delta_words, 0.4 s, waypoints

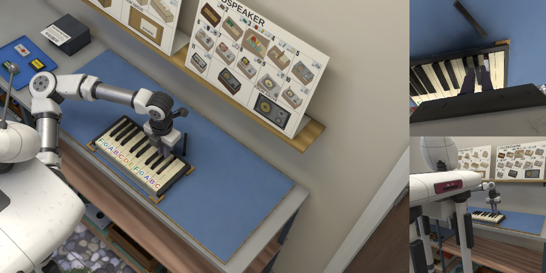R -25 1407 943, 7 100 -4, 81 -8 -59, 14. Base. Camera 1480, 6 81 58, 100 -7 0

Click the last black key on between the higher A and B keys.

R right 55 down 10 away 53 tipaway 5 ccw 28 tipleft 2 open 10 B500500500
